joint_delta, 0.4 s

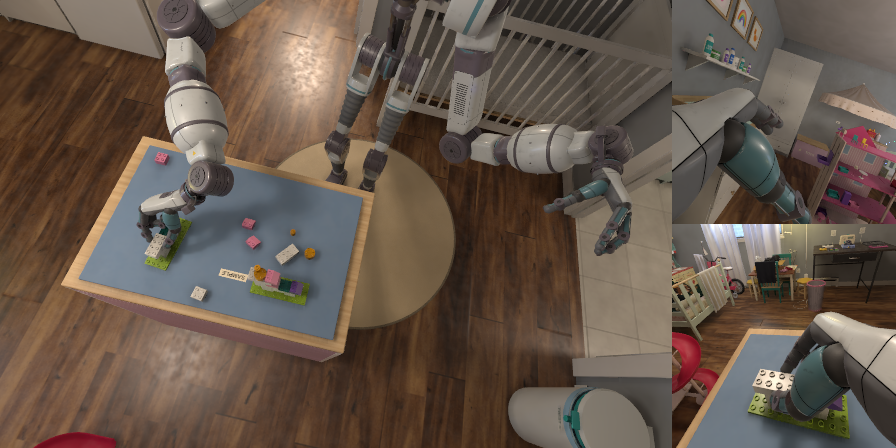R joints 82 38 -80 82 20 -83 146, 906 -298 79, 59 6 -81, 14 -99 2, 14, tips 23 35 153, 23 83 155, 9 56 79. L joints 26 15 68 122 65 -80 15, 471 638 321, 79 -43 -44, -60 -69 -41, 119, tips 21 13 152, 30 -130 154, 6 -130 154. Torso joints 520. Base. Camera 1041 195 1022, -40 -8 -91, -43 90 11

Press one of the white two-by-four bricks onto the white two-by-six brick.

R501500503502503496498505t500495500i500505500m500500501 B500500500
